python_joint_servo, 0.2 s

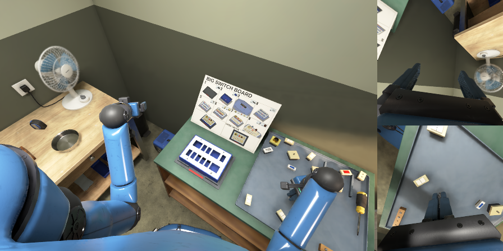R joints 27 -3 118 0 -113 44, 371 -368 115, 3 -2 -100, 95 32 2, 8. L joints 17 6 133 0 -87 0, 542 359 319, 75 23 -62, -30 96 0, 94. Torso joints 737. Base. Camera 102 15 854, 58 13 -80, 21 -98 0
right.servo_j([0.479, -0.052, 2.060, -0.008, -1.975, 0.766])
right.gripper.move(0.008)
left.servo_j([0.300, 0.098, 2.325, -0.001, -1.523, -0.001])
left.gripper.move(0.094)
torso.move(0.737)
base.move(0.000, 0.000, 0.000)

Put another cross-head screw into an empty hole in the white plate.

right.servo_j([0.288, -0.013, 2.017, 0.000, -1.976, 0.760])
right.gripper.move(0.000)
left.servo_j([0.301, 0.098, 2.325, 0.000, -1.523, -0.002])
